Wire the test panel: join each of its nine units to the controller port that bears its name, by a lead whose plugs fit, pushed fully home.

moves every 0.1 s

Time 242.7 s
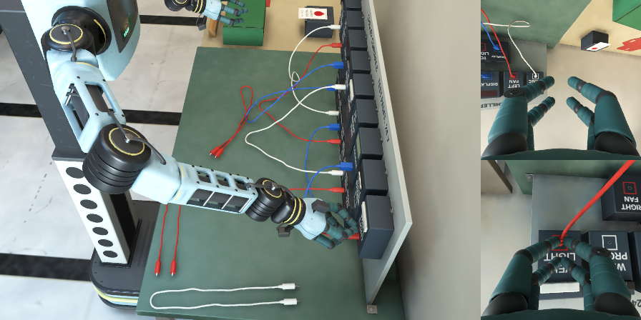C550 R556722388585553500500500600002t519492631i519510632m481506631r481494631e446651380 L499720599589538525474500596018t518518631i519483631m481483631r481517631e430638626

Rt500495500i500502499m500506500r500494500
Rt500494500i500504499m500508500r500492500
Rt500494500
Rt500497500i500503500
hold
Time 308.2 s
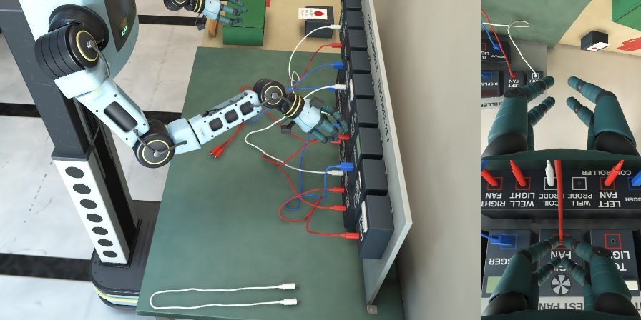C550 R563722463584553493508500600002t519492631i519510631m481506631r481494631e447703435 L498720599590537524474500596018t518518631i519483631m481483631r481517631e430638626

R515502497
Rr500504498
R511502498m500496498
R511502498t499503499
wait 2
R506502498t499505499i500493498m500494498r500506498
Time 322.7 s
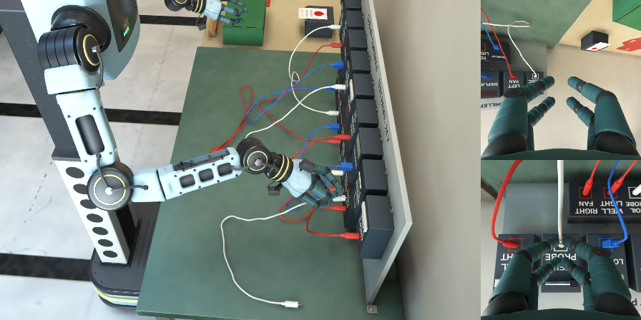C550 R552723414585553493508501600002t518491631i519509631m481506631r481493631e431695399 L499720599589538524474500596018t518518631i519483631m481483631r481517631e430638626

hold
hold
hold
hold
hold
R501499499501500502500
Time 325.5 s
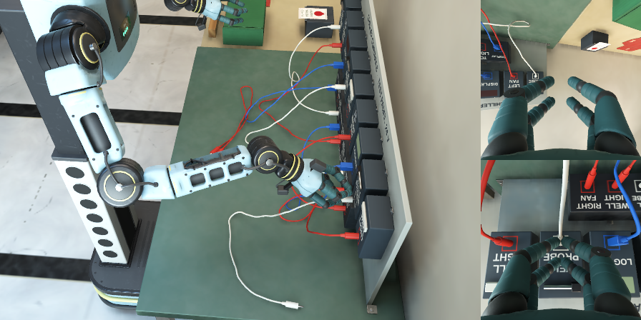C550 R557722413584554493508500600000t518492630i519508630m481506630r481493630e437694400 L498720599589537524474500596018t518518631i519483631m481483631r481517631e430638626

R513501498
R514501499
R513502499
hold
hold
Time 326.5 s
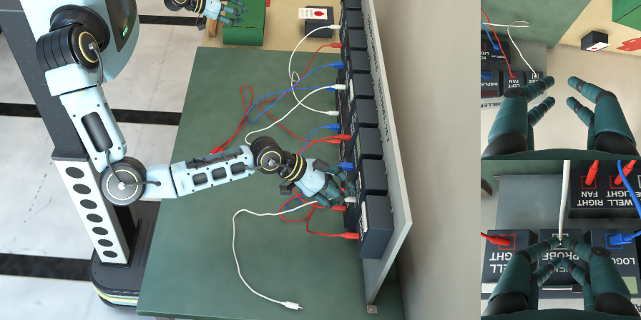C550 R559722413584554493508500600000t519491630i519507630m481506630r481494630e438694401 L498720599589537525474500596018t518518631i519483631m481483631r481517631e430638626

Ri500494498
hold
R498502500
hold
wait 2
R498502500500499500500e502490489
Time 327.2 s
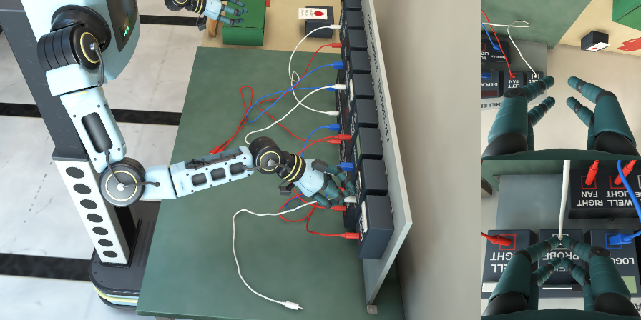C550 R559722413584553493508500600000t518492630i519507630m481506630r481494630e437694401 L499720599589538524474500596018t518518631i519483631m481483631r481517631e430638626

Re506478478
Re509469472
Re511466473
Re513465476
Re513465480
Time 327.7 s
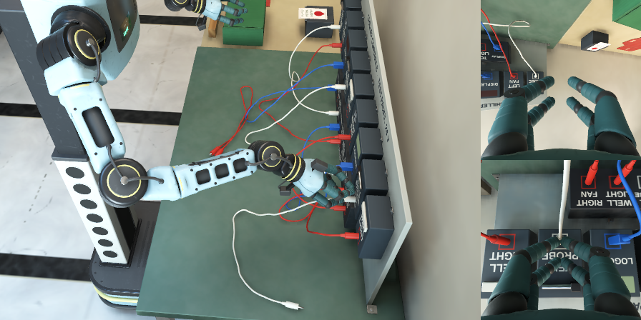C550 R559722414585553493508500600000t518492630i519507630m481506630r481494630e441682391 L499720598589537524474500596018t518518631i519483631m481483631r481517631e430638626

Re514466484
Re514467487
Re514468490
Re514469493
Re515471496
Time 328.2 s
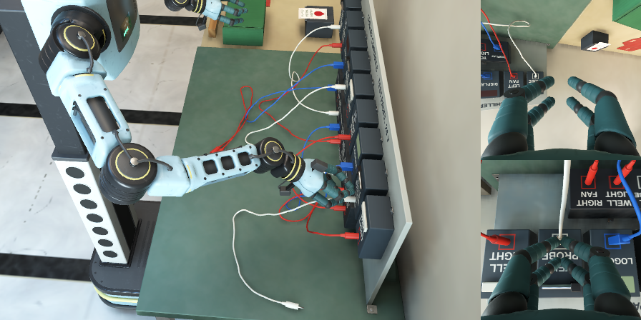C550 R558722414585553494507500600000t518491630i519507630m481506630r481494630e447668385 L499720599589537524474500596018t518518631i519483631m481483631r481517631e430638626

R498502498
hold
hold
hold
R499500499500500500500
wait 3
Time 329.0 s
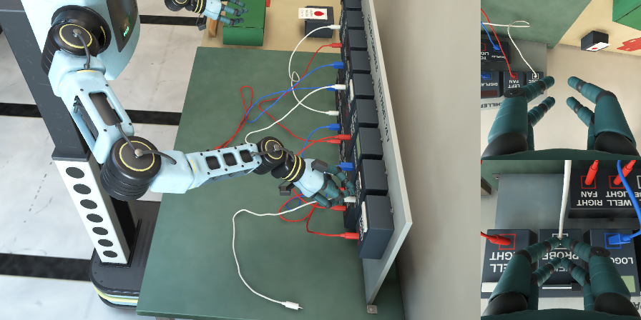C550 R559722413585553494507500600000t518492630i519507630m481506630r481494630e449664384 L499720599589538524474500596018t518518631i519483631m481483631r481517631e430638626

R499499499
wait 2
R499500500
Rr500506497
R499501500t500502500i500497499m500497499r500503499
R498503499t500501500i500500501m500501500r500499500
Rt500498500i500502500m500503500r500497500
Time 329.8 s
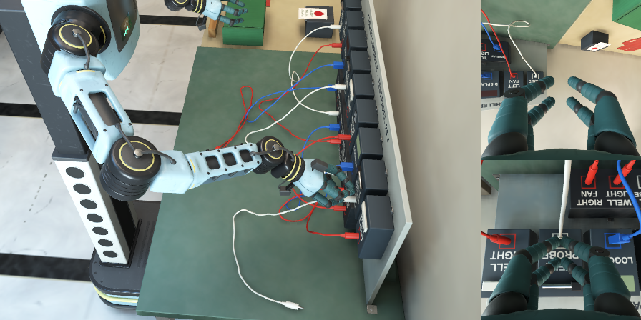C550 R558722413585553494507500600000t518493630i519507630m481507631r481493631e449664384 L499720599589537524474500596018t518518631i519483631m481483631r481517631e430638626

R498503499t500496500i500504500m500505500r500495500
Rt500496500i500504500
Ri500503500
hold
Rt500501500
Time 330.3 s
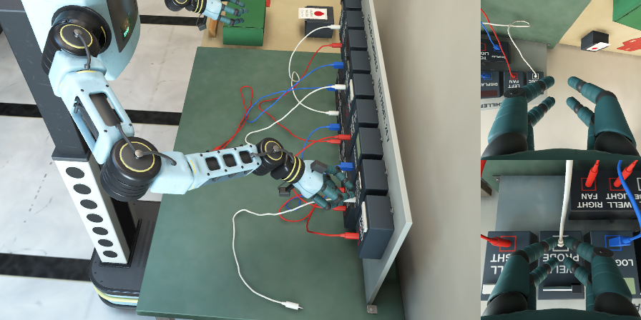C550 R558723413585553494507500600007t518488630i519512631m481511631r481489631e448664384 L499720598589538524474500596018t518518631i519483631m481483631r481517631e430638626

R496497500500501500500t500501500m500502500r500499500
R490493500t500499500i500501500r500498500
R481486501t500497501i500502500m500502500
R471479502m500502500r500498500
R461478495500501500500
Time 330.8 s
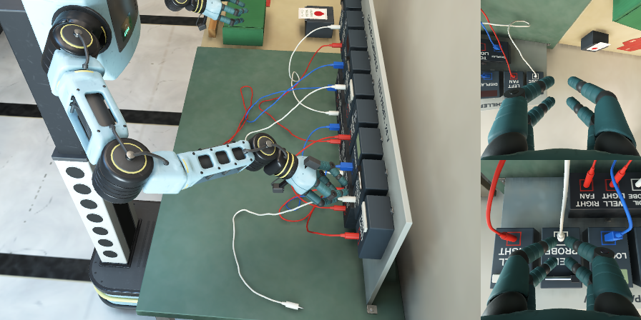C550 R553719414584553493508500600010t518487631i519513631m481513631r481487631e444662381 L499720599589538524474500596018t518518631i519483631m481483631r481517631e430638626

R454484481500503500500
R452495466500504500500
R455508453500506500500
R460520446501506500500
R464531446501506500500
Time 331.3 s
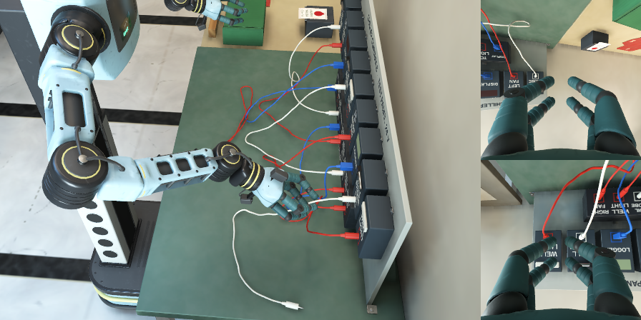C550 R534718399584553487515500599011t518486631i519514631m481514631r481486631e427655374 L498720599589537524474500597018t518518631i519483631m481483631r481517631e430638626

R468539449500506500500
R470547454500506500500
R473552459500505500500
R476555462500504501500
R482552467500504501500
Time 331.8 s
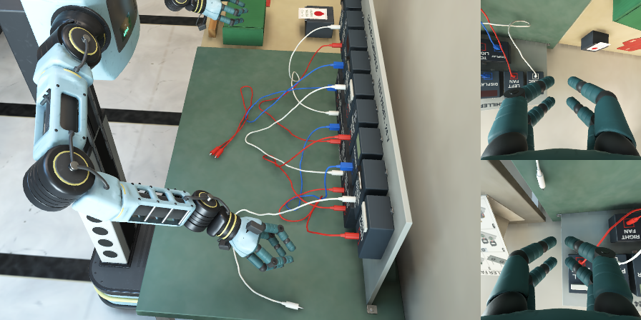C550 R522738379583553481522499597011t518486631i519514631m481514631r481486631e422657373 L499720598589537524474500597018t518518631i519483631m481483631r481517631e430638626

R490547472e512522507
R499537479500503500500
R508525487
R510515493
R507508497
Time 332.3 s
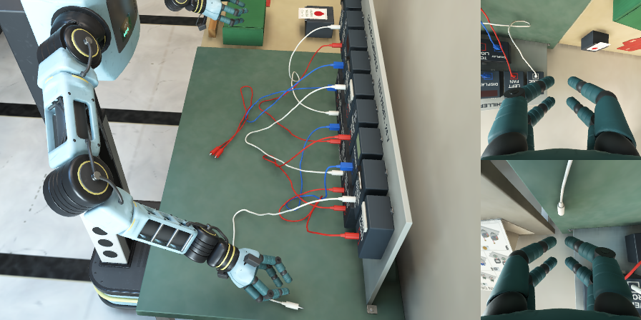C550 R522754370582553479526499597011t518486631i519514631m481514631r481486631e427666377 L499720598589538524474500596018t518518631i519483631m481483631r481517631e430638626

R503503499
hold
hold
hold
hold
hold
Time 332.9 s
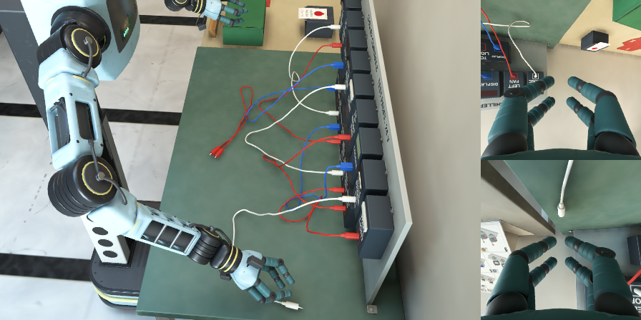C550 R523755370582554478526499597011t518486631i519514631m481514631r481486631e428667377 L499720598589538525474500596018t518518631i519483631m481483631r481517631e430638626

R501508500
R504517500499499500500
R506526500
R506529500
R504528500
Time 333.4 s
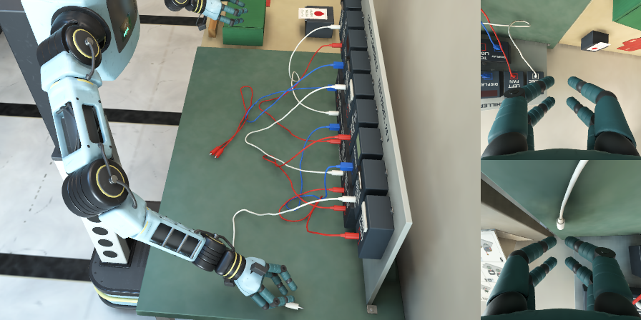C550 R525764370582553479525500597011t518486631i519514631m481514631r481486631e432673381 L499720598589538524474500596018t518518631i519483631m481483631r481517631e430638626

R502524500
R501519500
R500514500
R499508500500500500500
R499504499
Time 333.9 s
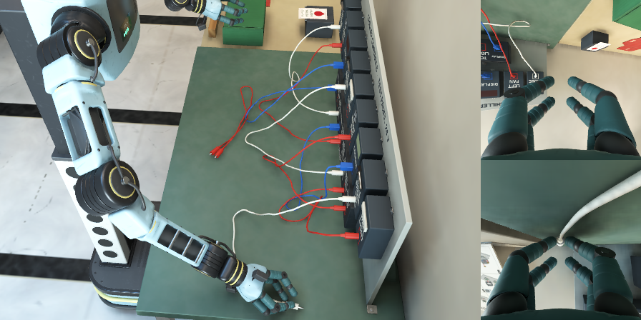C550 R526771370582553479525500597011t518486631i519514631m481514631r481486631e435680386 L499720598589538524474500596018t518518631i519483631m481483631r481517631e430638626

hold
hold
Ri500501501
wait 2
Rt500505500i500496500m500496500r500504500
hold
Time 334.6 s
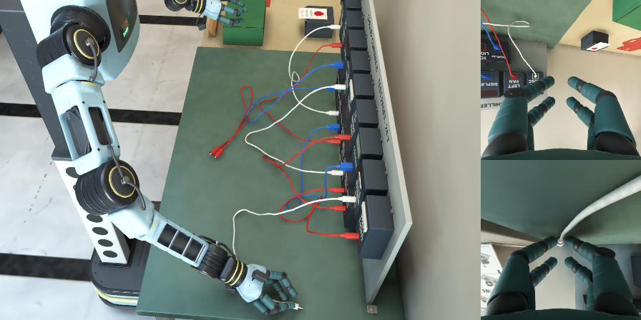C550 R526771369582553479525500597009t518488631i519513631m481513631r481487631e435680386 L499720599589537524474500596018t518518631i519483631m481483631r481517631e430638626

R500502500r500504500
Rt500505500i500495500m500496500r500504500
R499501500t501500500i500500501m500496500r500504500
Ri500501500m500496500r500504500
Rt500499500m500496501r500504501
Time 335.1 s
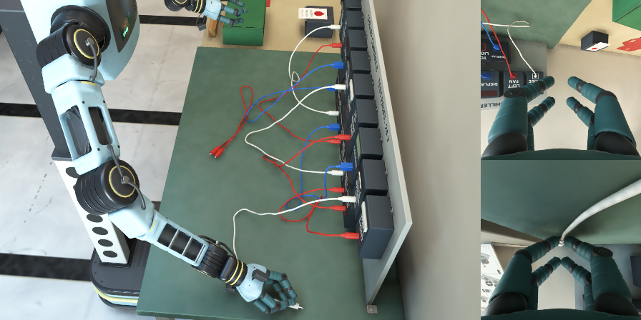C550 R526771370582553479525500597005t519491631i519512631m481508631r481493631e435680386 L499720599589537524474500596018t518518631i519483631m481483631r481517631e430638626

R499502499t500502499i500497499m500499500r500501500
Rt500505498i500492497m500495497r500505497
Rt500507497i500489496m500492495r500508495
Rt500506498
R499501499
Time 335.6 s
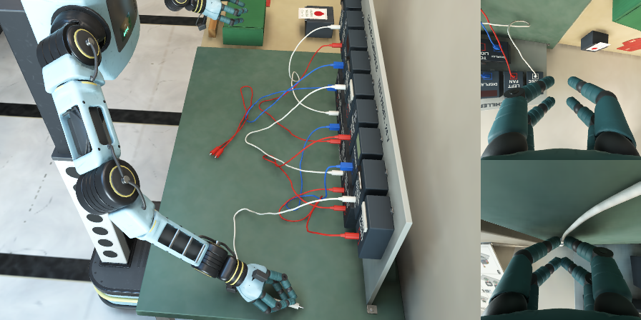C550 R526771370582553479525500597002t518493630i519512631m481506630r481494630e435680386 L499721599589538524474500596018t518518631i519483631m481483631r481517631e430638626

Rm500494497
hold
hold
hold
R499493500
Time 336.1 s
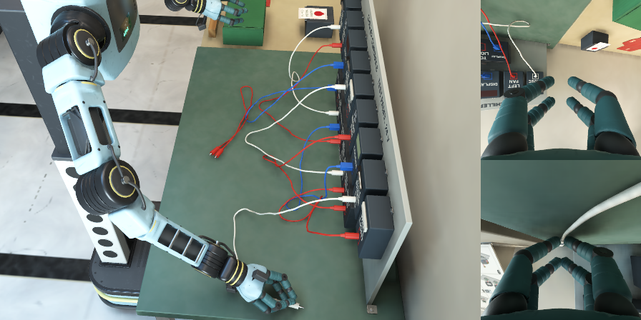C550 R526771370582553479525500597002t518493631i519511631m481506630r481494630e435680386 L499720599589538524474500596018t518518631i519483631m481483631r481517631e430638626

R499484500
R498471502t500504498i500492497m500495498r500505498
R494460506t500502499i500494498m500498499r500502499
R486452518500499499500t500503499m500497499r500503499
R478449530500498499500i500493497m500495498r500504498
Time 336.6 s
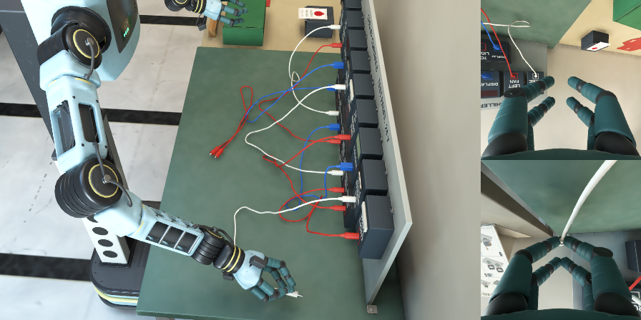C550 R523756373582553479525500597003t518492631i519511631m481507630r481494630e430670379 L499720598589537525474500596018t518518631i519483631m481483631r481517631e430638626

R472451539t500505498i500492497r500505498
R471454545500497500500i500491496m500493497r500506497
R476459551500497500500r500507497
R484465557500497500500i500490497
R493476563500497499500
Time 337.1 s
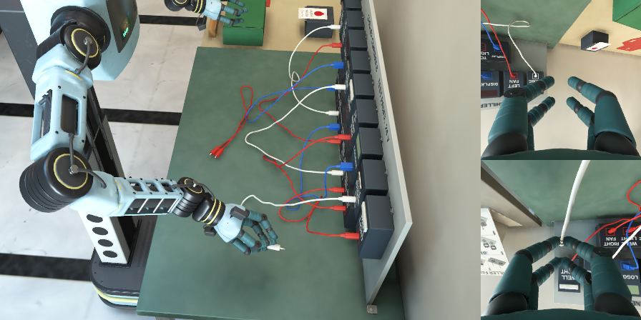C550 R513738394582554481522501598002t518492631i519511631m481506630r481494630e421657373 L499720598589537525474500596018t518518631i519483631m481483631r481517631e430638626

R499487568500496499500
R502495571500496499500e523524510
R503499572500496500500i500492497m500495498r500505498e528529514
R503499572500496500500t500503499i500495498m500497499r500503499e531531518
R503500571500496500500e531534523
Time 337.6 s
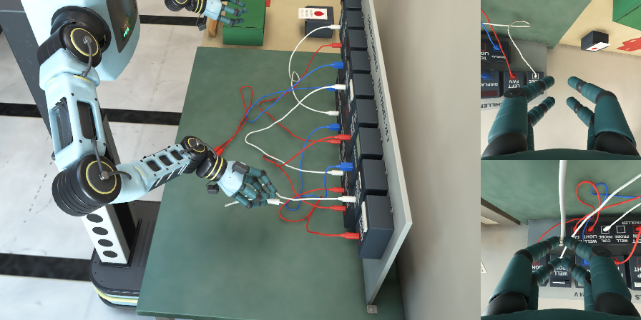C550 R515736425583553486516501599002t518492631i519510631m481507630r481494630e430667378 L499720598589538525474500596018t518518631i519483631m481483631r481517631e430638626

R502501571500496499500r500503499e531535528
R501503571501496499500e531536533
R498505571501497500500e530536537
R496509570501497500500e527535542
R494517568500497500500e523535546
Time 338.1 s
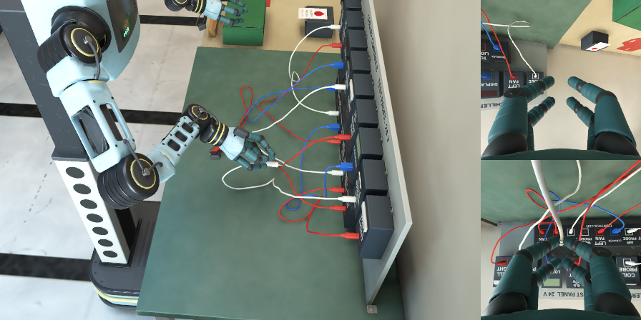C550 R515739456584553490512500599002t518492631i519511631m481507630r481494630e443683392 L499720599589538525474500596018t518518631i519483631m481483631r481517631e430638626

R496525563500497500500e519533549
R507531553500497500500
R522533540t500504498i500494497m500496498r500504498
R542526523t500505498i500493497m500495498r500505498
R557518508i500492497m500494498r500506498
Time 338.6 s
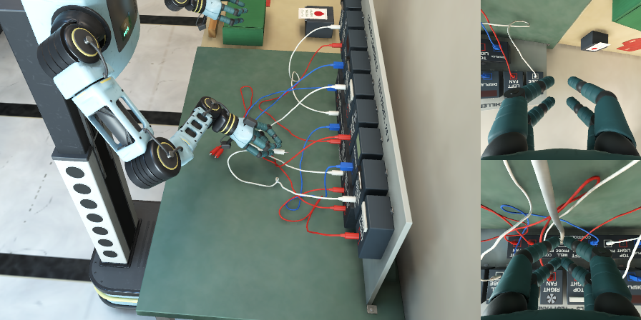C550 R524751476585552492509501600002t518492631i519511631m481507630r481494630e451694413 L499721599589538524474500596018t518518631i519483631m481483631r481517631e430638626

R565510498t500506498i500491496m500493497r500507497
R565506493i500490496e524489523
R559503493
R550501493r500507497
R538501494
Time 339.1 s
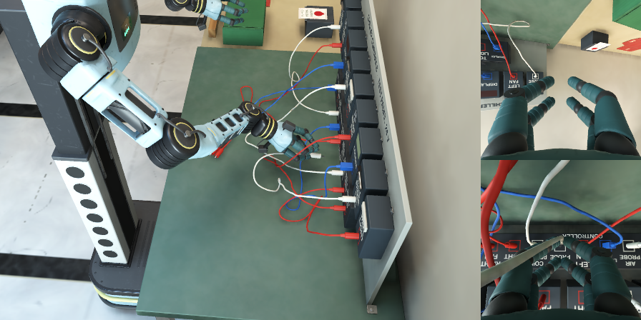C550 R550754475585553492509501600002t518492631i519511631m481506630r481494630e461691424 L499721599589538525474500596018t518518631i519483631m481483631r481517631e430638626

R527500494
R516500495
R508499497
Rt500505498i500492497m500494498r500506498
R500499498t500503499i500494498m500497499r500503499
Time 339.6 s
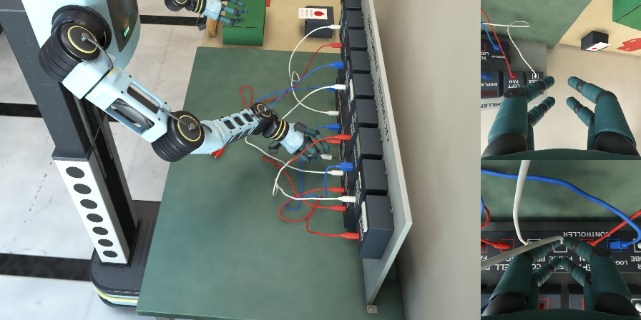C550 R556755474585553492509501600002t518492631i519511631m481506630r481494630e463690428 L499721599589538524474500596018t518518631i519483631m481483631r481517631e430638626

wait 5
R499499498
hold
hold
hold
R501499498500499496500
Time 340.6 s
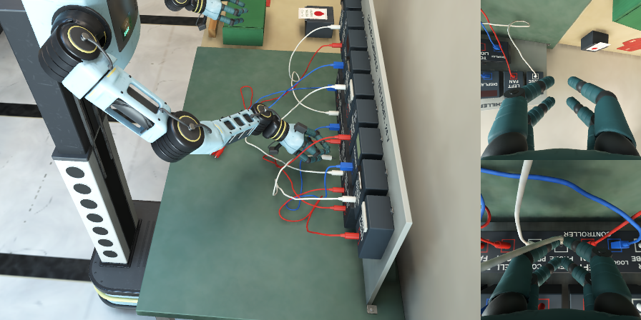C550 R556755473585553492509501600002t518492631i519511631m481507631r481494631e463690428 L499721599589538524474500596018t518518631i519483631m481483631r481517631e430638626

R502497497500499493500
R503497497500499491500
R503497498500500491500
R501498499500500493500
R500498499
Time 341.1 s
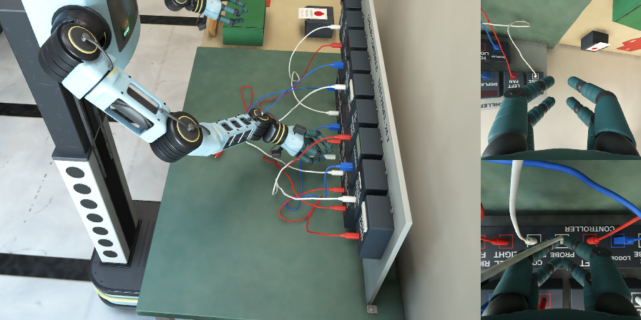C550 R558754473590543493508500600002t518492631i519511631m481507631r481494631e462691429 L499721599589538524474500596018t518518631i519483631m481483631r481517631e430638626

hold
hold
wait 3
R501500499
R502500499
R503499499
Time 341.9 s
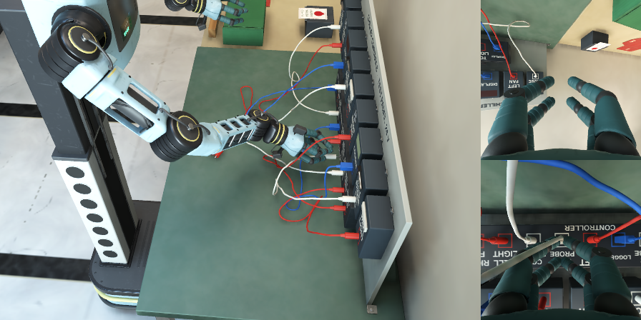C550 R559753473590542493508500600002t518492631i519511631m481507631r481494631e462691430 L499721599589538524474500596018t518518631i519483631m481483631r481517631e430638626

R503499499
hold
hold
hold
R503499499500501499500
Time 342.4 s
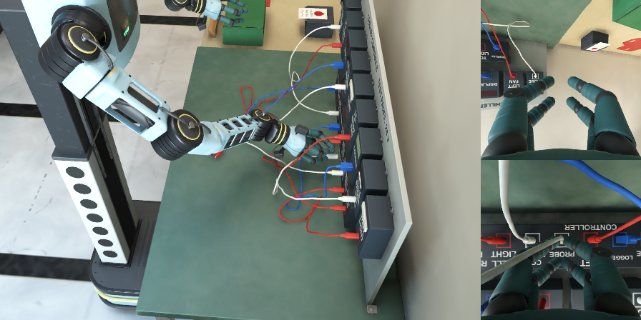C550 R560753473590542493508500600002t518492631i519511631m481507631r481494631e463691430 L499720599589538524474500596018t518518631i519483631m481483631r481517631e430638626

R507500499
R511500499
R514500498499500499500
R514500498
R514500497
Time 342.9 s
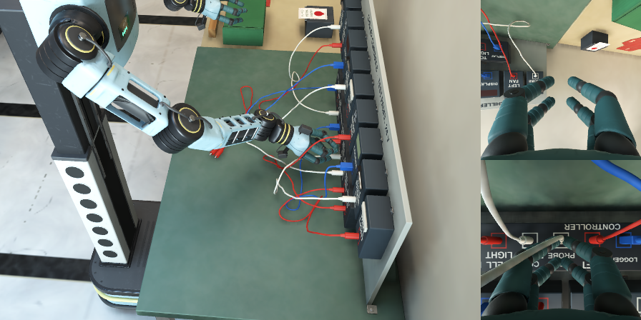C550 R563753473591541492508501600002t519492631i519510631m481507631r481494631e464690435 L498720599590537524474500596018t518518631i519483631m481483631r481517631e430638626

R513500496
hold
hold
hold
R505500497t500506498i500491497m500493497r500507497
R501500498
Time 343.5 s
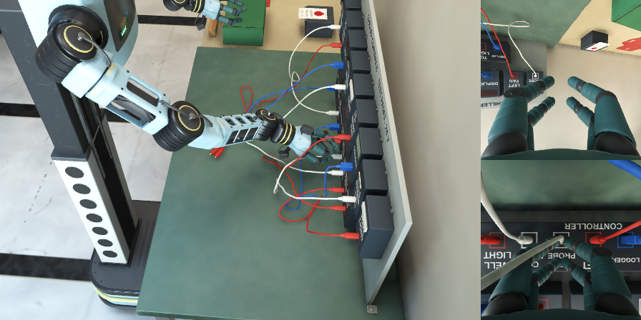C550 R563753473590542492508501600002t519492631i519510631m481507631r481494631e464690436 L498720599590537524474500596018t518518631i519483631m481483631r481517631e430639626

R498500498
R496500499
hold
R497500499
Rt500507497i500489496m500492496r500508496
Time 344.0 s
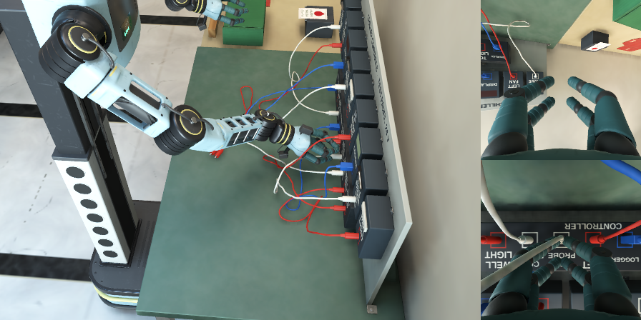C550 R563753473591541492508501600002t519492631i519510631m481506630r481494631e464691434 L499721599589538524474500596018t518518631i519483631m481483631r481517631e430638626

hold
hold
L503503490500502501500t500499500m500501500r500499500
R497499499t500503498i500493497m500497498r500503498 L507507480500504502500t500497499i500505498m500506498r500494498
R493496499501500503500t500496500i500501499m500505500r500495500 L512513467499507503500t500497500i500503500m500503500r500497500
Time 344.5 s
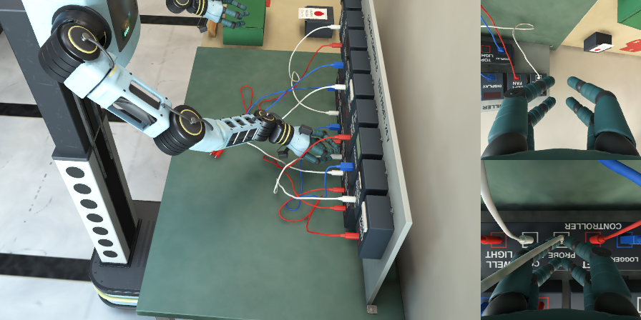C550 R562753473591541492508501600002t519492631i519510631m481507630r481494630e463691434 L500722595589539522476499597015t518516631i519485630m481485631r481515631e431641626

R487492499501500507500t500491500i500506500m500510501r500490501 L516517457499509504500t500497500i500505499m500505499r500495499
R476488500501500509500t500490501i500507500m500510501r500490501e499495471 L520520447499510505500t500499501i500500501m500499501r500501501
R465486501501500509500t500493501e496495467 L522523441499512506500t500498499i500503499m500504499r500496499
R452488503501500507500t500498500e490499466 L524524438499513506500t501500500i500499501m500498501r500502501
R442490504501500505500r500498500e484503468 L523525438499514506500
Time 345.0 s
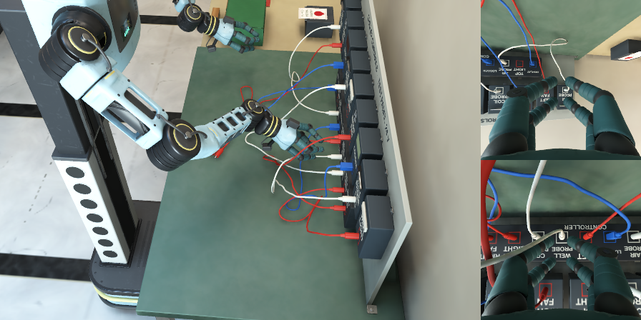C550 R549749474585552493508500600018t519483631i519517631m481517631r481484631e462690422 L510732571589546507492499600010t519514631i519487630m481488631r481512631e434660624

R435492504e480506472 L521524437499516506500t500501501
R432493503e478507475 L517523437500520506500
R432492496500501502500 L509520442500526505500
R435490486501503505500 L501516448500531504500
R445486470501506510500 L493511458500534502500
